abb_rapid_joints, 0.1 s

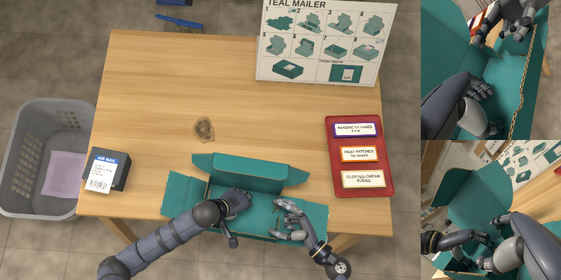R joints -23 15 10 112 106 -48 -7, 399 -155 819, 14 99 -10, 99 -12 11, 71, tips 19 18 126, 24 105 125, 7 104 125, -10 41 66, -22 39 59. L joints 27 15 -52 110 26 -76 7, 437 -44 758, 4 1 -100, -61 79 -1, 53, tips 14 -12 124, 21 -79 126, 4 -81 125, -12 -82 121, -28 -84 109. Torso joints 627. Base. Camera 95 11 2124, 39 3 -92, 5 -100 -1
T_ROB_R: MoveAbsJ [-23.1,15.1,9.5,112.1,105.5,-48.3,-6.6], vmax, fine, tool0;
T_ROB_R: g_MoveTo 71.3;
T_ROB_R: Set_thumb [19.3,17.9,125.5];
T_ROB_R: Set_index [24.0,104.8,124.6];
T_ROB_R: Set_middle [6.9,103.7,125.2];
T_ROB_R: Set_ring [-9.8,40.6,66.1];
T_ROB_R: Set_little [-21.6,38.7,59.4];
T_ROB_L: MoveAbsJ [26.8,14.7,-51.7,110.1,25.7,-76.2,7.2], vmax, fine, tool0;
T_ROB_L: g_MoveTo 52.6;
T_ROB_L: Set_thumb [13.8,-12.3,124.3];
T_ROB_L: Set_index [20.5,-79.1,125.6];
T_ROB_L: Set_middle [3.7,-80.8,124.8];
T_ROB_L: Set_ring [-12.4,-82.3,121.5];
T_ROB_L: Set_little [-27.6,-84.3,109.4];
Set_torso [626.9];
Set_base [0.0,0.0,0.0];

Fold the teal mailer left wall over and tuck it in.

T_ROB_R: MoveAbsJ [-22.7,15.2,9.4,111.4,105.2,-48.1,-6.1], vmax, fine, tool0;
T_ROB_R: g_MoveTo 74.0;
T_ROB_R: Set_thumb [16.4,17.7,125.5];
T_ROB_R: Set_index [23.9,105.0,124.5];
T_ROB_R: Set_middle [3.7,107.8,124.3];
T_ROB_R: Set_little [-21.2,39.3,59.1];
T_ROB_L: MoveAbsJ [25.9,15.2,-51.8,109.2,25.5,-74.0,6.6], vmax, fine, tool0;
T_ROB_L: g_MoveTo 52.8;
T_ROB_L: Set_thumb [14.8,-13.4,124.4];
T_ROB_L: Set_index [20.6,-81.2,125.8];
T_ROB_L: Set_middle [3.7,-81.0,124.8];
T_ROB_L: Set_ring [-12.5,-82.1,121.5];
Set_torso [625.7];
